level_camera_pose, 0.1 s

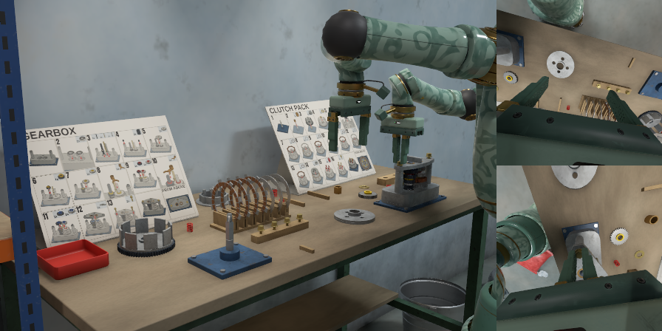R 431 324 1530, 0 100 -1, -70 1 71, 12. L 252 248 1361, -1 100 0, -74 0 -67, 110. Base. Camera 466, 0 22 98, 100 0 0
R608581632500600499430501571012 L563562590499600500426500433110 B500500500

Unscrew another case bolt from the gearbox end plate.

R608581633500600499430501571027
